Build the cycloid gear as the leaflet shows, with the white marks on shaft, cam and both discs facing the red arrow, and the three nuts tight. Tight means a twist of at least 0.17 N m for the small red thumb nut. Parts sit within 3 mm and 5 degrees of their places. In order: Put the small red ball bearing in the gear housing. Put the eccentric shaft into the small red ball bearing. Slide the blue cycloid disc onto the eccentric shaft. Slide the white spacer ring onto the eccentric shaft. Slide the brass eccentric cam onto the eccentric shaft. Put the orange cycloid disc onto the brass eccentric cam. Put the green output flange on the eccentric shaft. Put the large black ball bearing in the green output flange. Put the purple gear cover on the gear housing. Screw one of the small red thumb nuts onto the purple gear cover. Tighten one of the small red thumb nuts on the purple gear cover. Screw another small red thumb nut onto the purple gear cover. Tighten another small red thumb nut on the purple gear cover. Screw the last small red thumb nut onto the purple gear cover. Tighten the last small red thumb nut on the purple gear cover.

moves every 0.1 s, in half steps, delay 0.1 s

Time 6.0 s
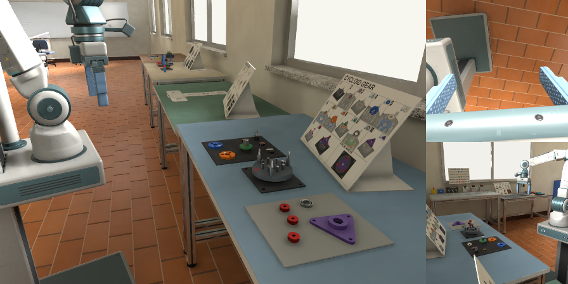C521 R431543427500600500551500414110e351467459

hold
B500500497
B500500489
B500500476
B500500462
B500500451
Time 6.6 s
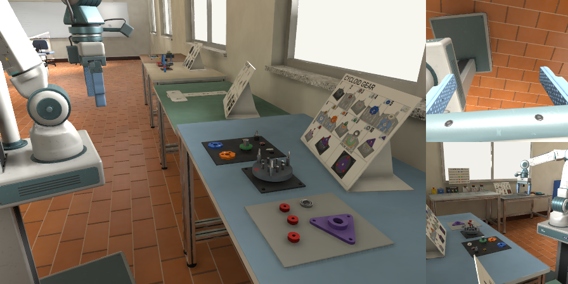C521 R429543424500600500547500412110e350467459

R499500498 B500500442
B500500433
B500500426
B500500420
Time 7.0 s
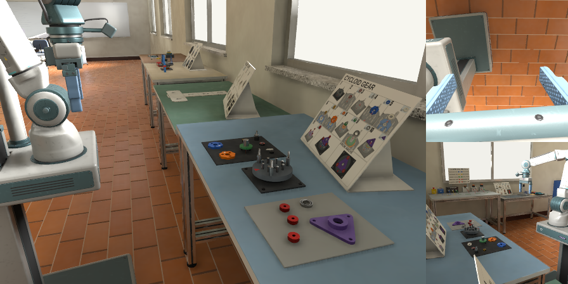C521 R422543415500600500535500406110e349467460

B500500416
B500500414
B500500414
B500500416
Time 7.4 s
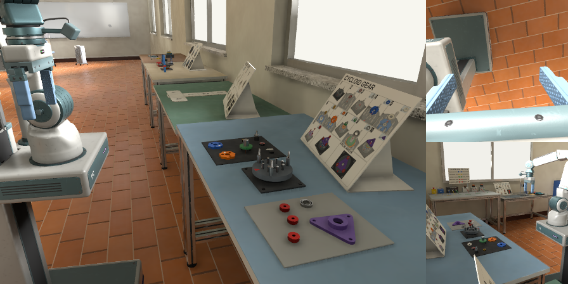C521 R406543401500600500510500400110e347467464

B500500419
B500500425
B500500433
B500500442
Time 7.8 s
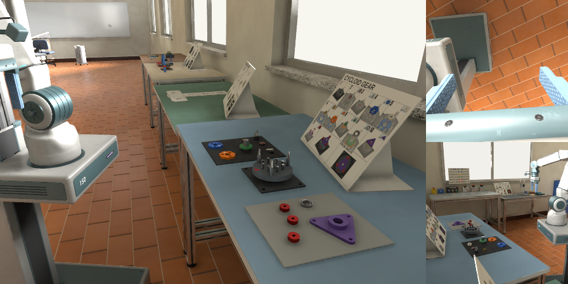C521 R390543393500600500488500401110e346467467

B500500452
B500500463
B500500475
B500500487
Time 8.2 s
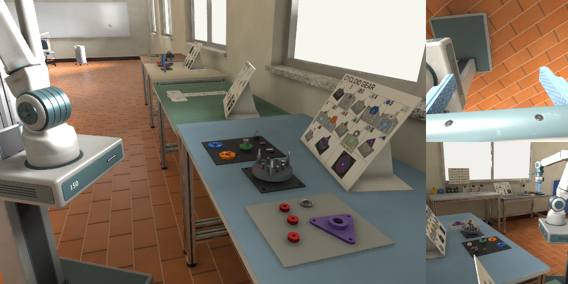C521 R379543390500600500475500403110e345467469

R503500501 B502500501
B508500517
B516500533
B523501548
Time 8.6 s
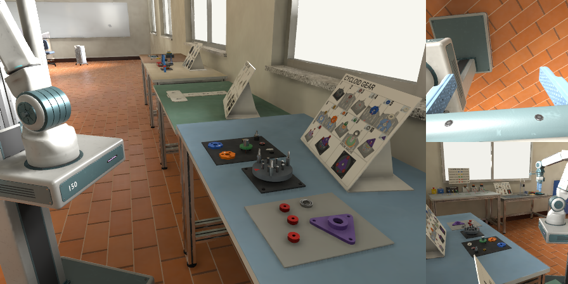C521 R382543390500600500476500403110e348467468

B529502560
B534502570
R503500501 B538503575
B540503579
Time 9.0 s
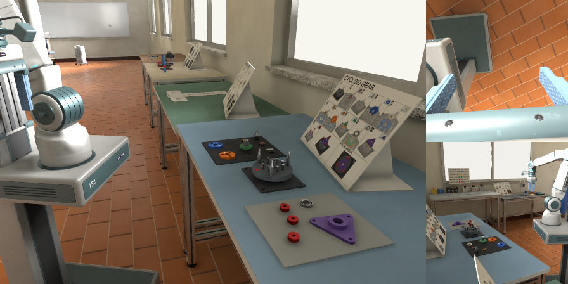C521 R407543392500600500493500400110e362467463

B541503580
B539503575
B536502570
B531502561
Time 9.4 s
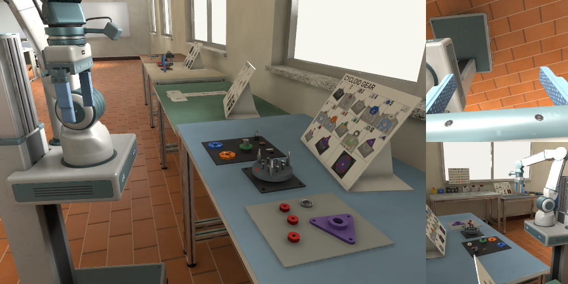C521 R439543402500600500515500401110e379467461

B525501549
B518501536
B510501520
R497500499
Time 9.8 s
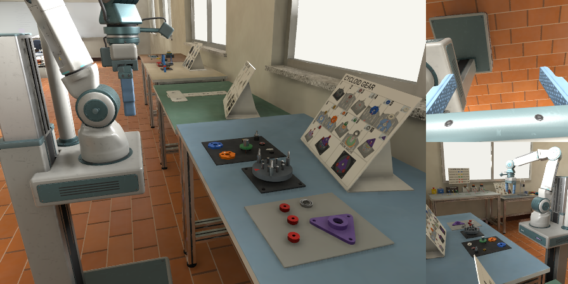C521 R456543410500600500527500404110e387467461

R497500497
hold
hold
hold
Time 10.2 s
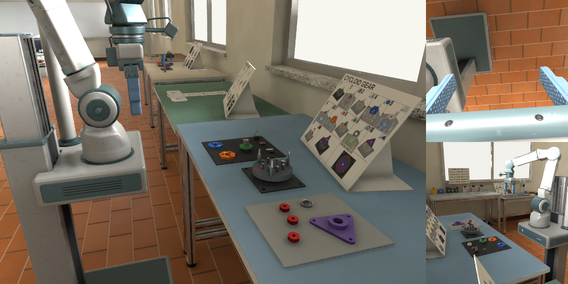C521 R457543411500600500528500404110e387467461

R517506521500498500460 B500500500
R535514546500494500460
R555524571500490500460
R562530581500490500464
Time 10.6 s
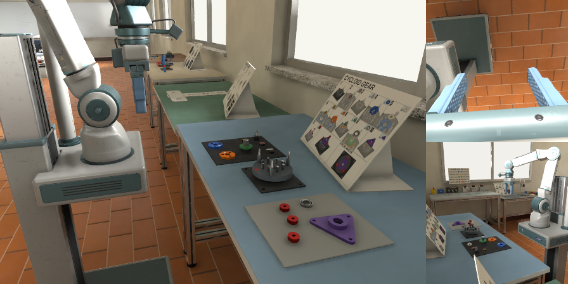C521 R461544417500600500530500405057e389466461

R569532589500490500500
R570532591500488500500
R570532591502488499500
R567532590502488499500
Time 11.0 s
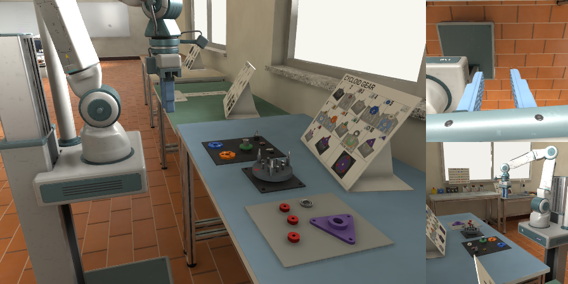C521 R475551434499600500538500407034e399464463

R569532589500488500500
R570532591499488498500
R570532591501488497500
R570532591502488499500
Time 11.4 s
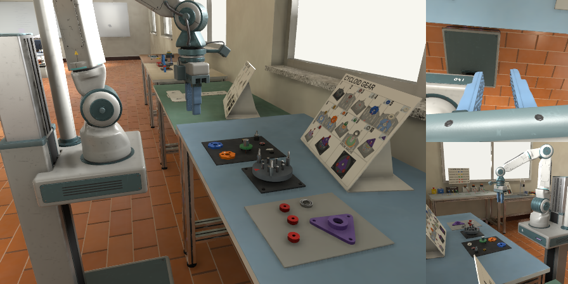C521 R489557452500600499545500411034e412462468

R570532591502488499500
R572532590500488500500
R569532589501490497500
R569532589501490497500
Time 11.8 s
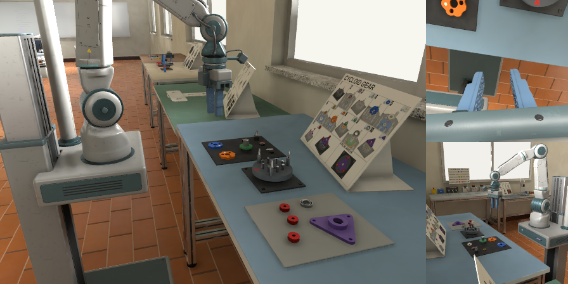C521 R503564470499600500552500415034e429463477

R570532591501488497500
R570530591500488500500
R569532589500488500500
R569532589500488500500
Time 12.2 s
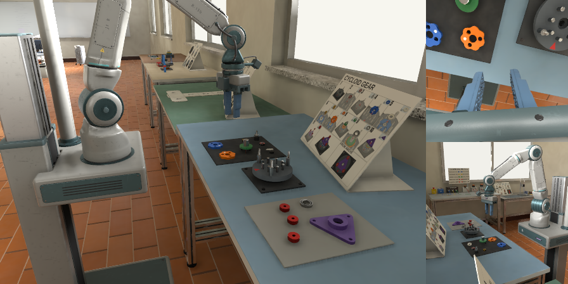C521 R517570488499600499558500419034e444467488

R569532589502488499500e566536560
R569532589501488497500
R569532589501488497500
R569532589500488500500
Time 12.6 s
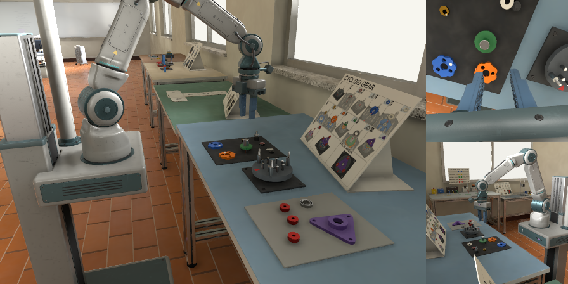C521 R530577506500600500565500424034e457475499

R569532589500490500500
R566534586502490499500
R551538566
R533542541501496497500
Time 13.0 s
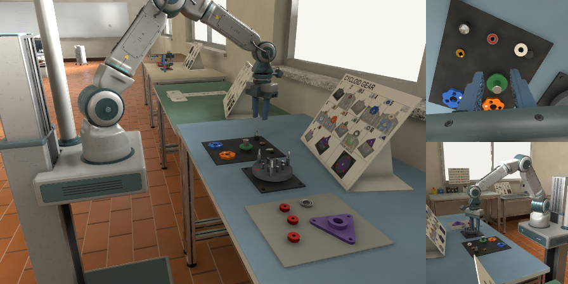C521 R542582522499600500570500428034e466484507

R515528518
R505510507
hold
R499500498500500500500
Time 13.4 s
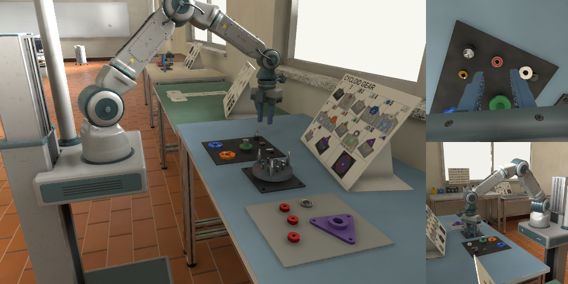C521 R547588528500600500571500430034e471489510

hold
R499514498
R496538495
R495564493
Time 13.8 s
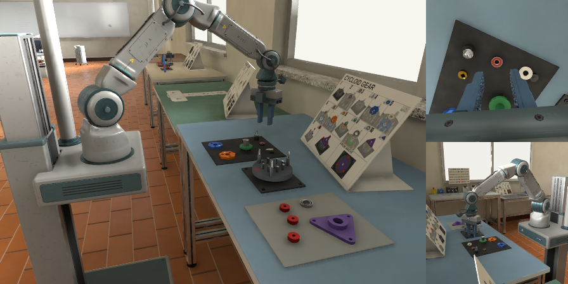C521 R547591527500600500571500430034e472490511

R493578492
R493578492500498500500
R496566495
R497544497
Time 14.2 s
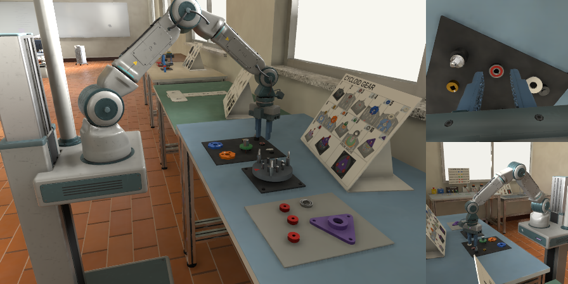C521 R545606526500600500572500430034e477495512

R499522498
hold
hold
hold
R500498500500500500466
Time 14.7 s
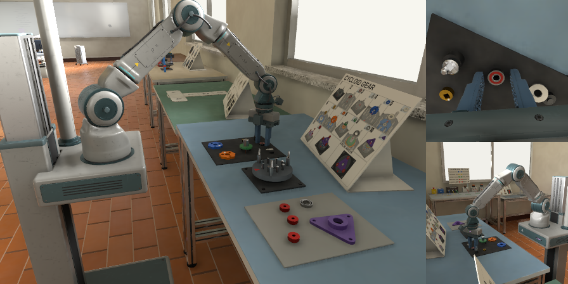C521 R545609526500600500572500430034e478496512

hold
hold
hold
R500484500
R500454500e480480499
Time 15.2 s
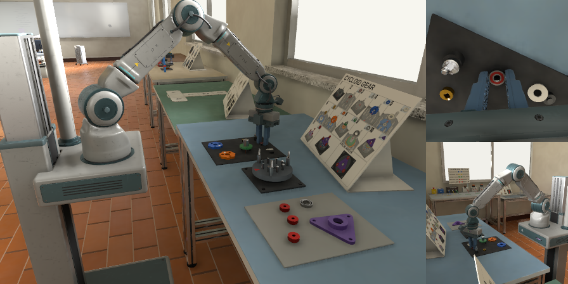C521 R545609526500600500572500430021e477496512

R500420496
R499400486
R500410457500498500500
R498446417500494500500
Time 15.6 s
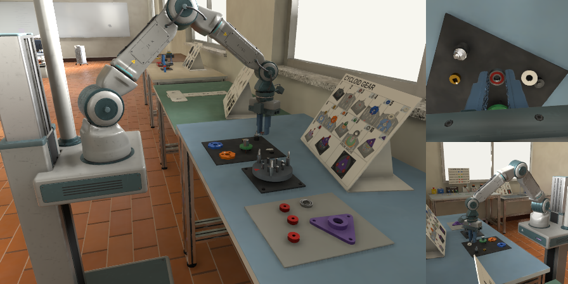C521 R545593524501600500572500430021e471488508

R498482389501490502500
R498500379499486503500
R498506379498484501500
R496508379500484500500
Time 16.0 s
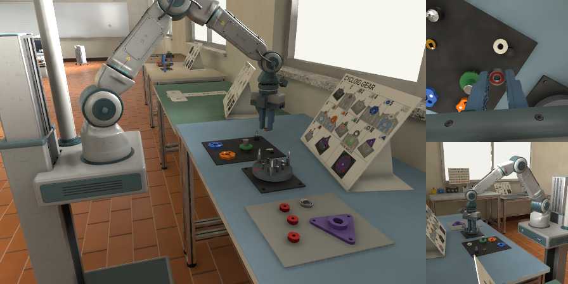C521 R545589502500600500577500436021e471484497

R495506377500484500500e506492450
R497506377500484500500
R496508379498484501500
R496508379500486500500
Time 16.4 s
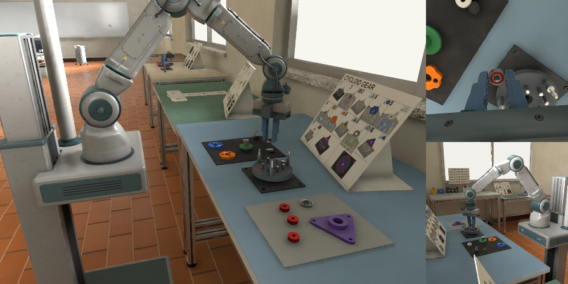C521 R544590478500600500584500445021e473482486

R496516396500488500500
R498534430
R500538466
R499522487
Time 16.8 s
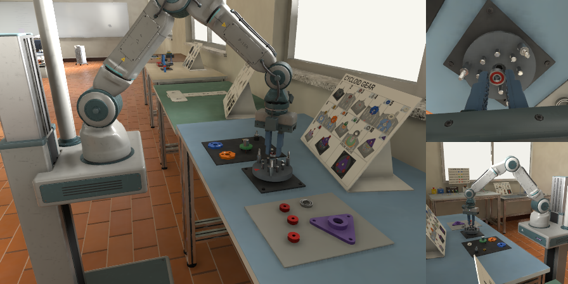C521 R543594461500600500587500451021e475484479

hold
hold
hold
R501514502
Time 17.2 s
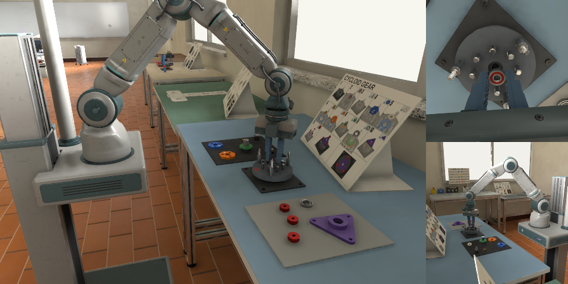C521 R543596459500600500587500451021e476485478

R499528503
R499532503
R498524501
hold
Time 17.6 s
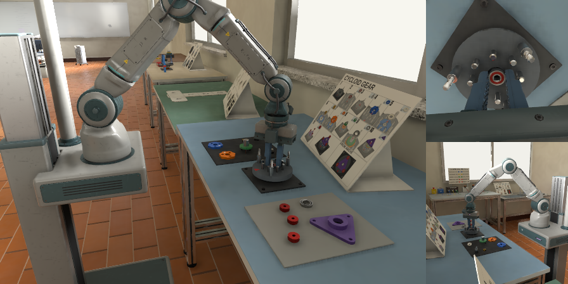C521 R543601460500600500587500451021e479487478

R498506501
hold
hold
hold
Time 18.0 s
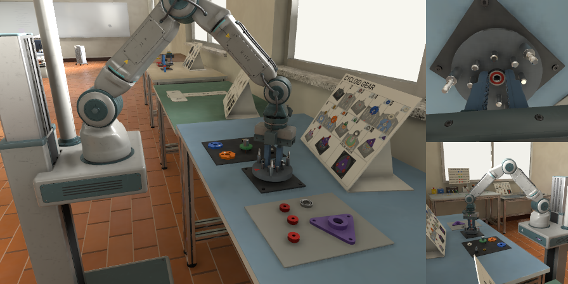C521 R543602460500600500587500451021e479487478

R500502500500500500510
R500502500500500500507
hold
hold
R500486500
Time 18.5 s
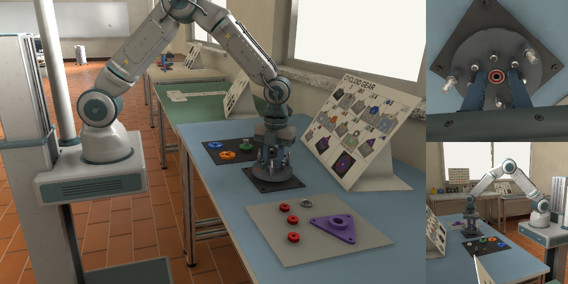C521 R543602460500600500587500451028e479487478

R500458500
R501432513
R499420537
R499436569500498500500
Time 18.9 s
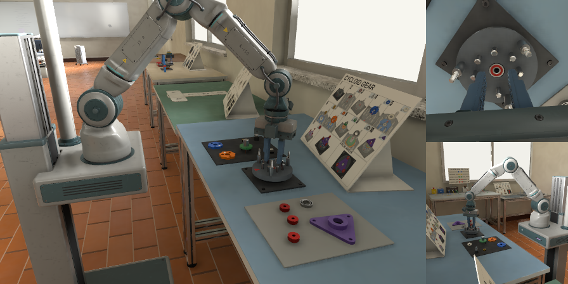C521 R543593461500600500587500451028e473482479

R498470595500492500500e477488545
R496498611500488500500
R498510617500488500500
R498508615500488500500
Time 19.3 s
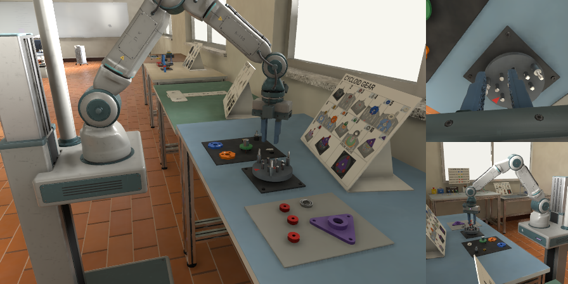C521 R543588480500600500590500456028e470481488

R498510615500486500500
R496510617500486500500
R496510617500488500500
R498508615500488500500
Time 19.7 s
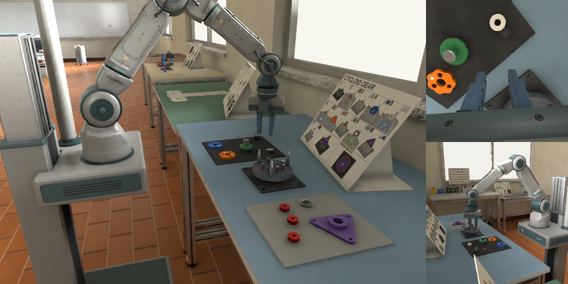C521 R542589504500600500593500464028e470483497

R498510615500488500500
R496510615500488500500
R496510615500488500500
R498516600502490499500
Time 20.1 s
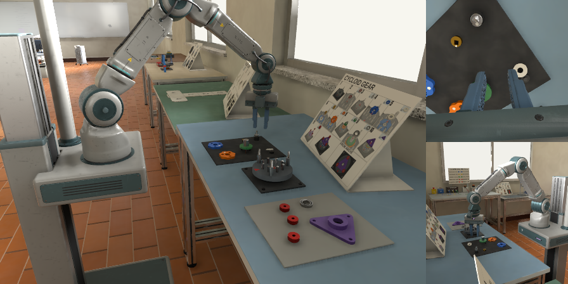C521 R542591524500600499596500471028e470486504

R498528572502494499500e509528539
R500528539e508522527
R499516515500498500500e503510514
R499504503
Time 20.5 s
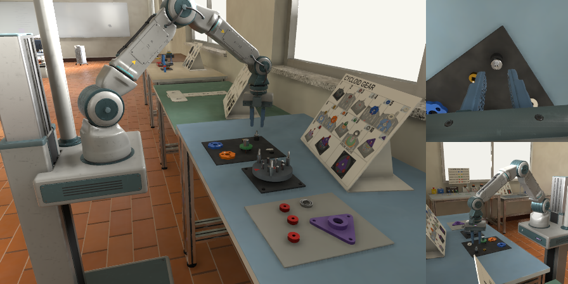C521 R541596539500600500597500476028e472491512

hold
hold
R502514499500500500497
R502530499500502500497
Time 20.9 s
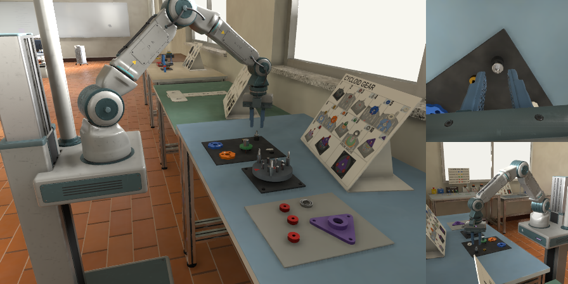C521 R541596540500600500597500476027e472492513

R502538499
R500532500
R499518498
hold
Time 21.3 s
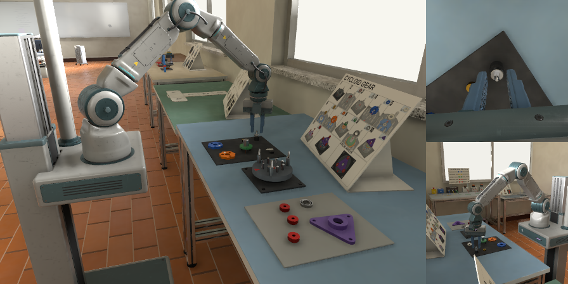C521 R541603540500600500597500475025e474494514

hold
hold
R500500500500500500475
hold
hold
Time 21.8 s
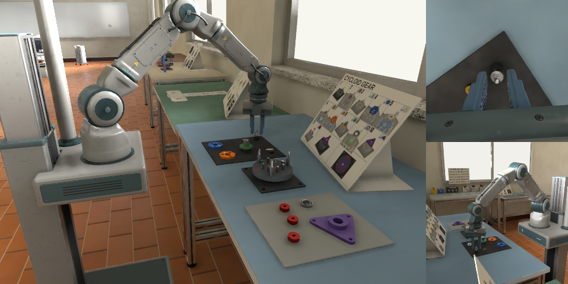C521 R541603540500600500597500475025e474494514

hold
R500488500
R500464500
R500434496
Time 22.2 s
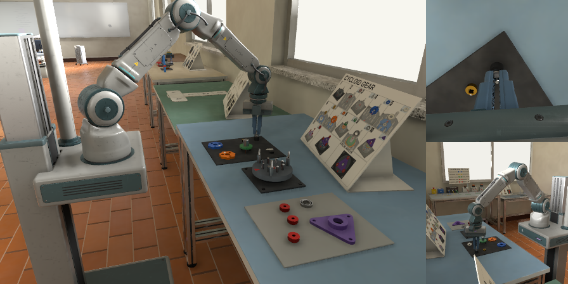C521 R541602540500600500597500475006e474493513

R501406487
R502412461500508500500
R503444419501522502500
R503482387501538502500
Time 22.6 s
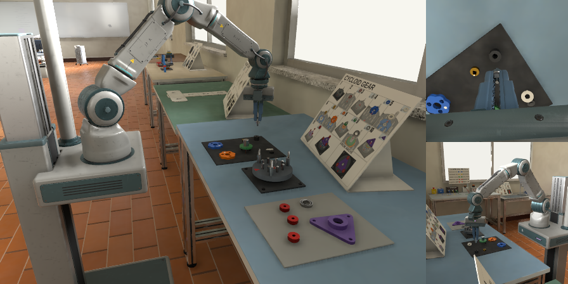C521 R542586535501600500596499472006e468486507

R504500374500548500500
R502506373500552500500e496484467
R503508374500554500500
R503508374500556500500
